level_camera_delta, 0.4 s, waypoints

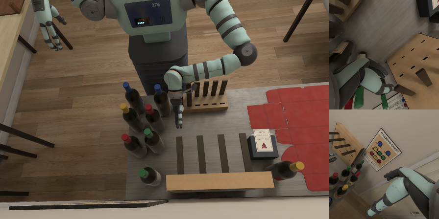R -376 453 461, 0 100 0, 2 0 -100, 81, tips 13 -10 103, 18 89 104, 3 90 105. L -36 836 284, 7 -1 -100, 13 -99 2, 26, tips 13 -20 105, 18 -59 105, 4 -59 105. Base. Camera 1140, -11 91 39, 99 12 0

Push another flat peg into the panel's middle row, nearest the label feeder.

R500500499500500500500 L509512558550504501501t500500500i500500500 B500500500
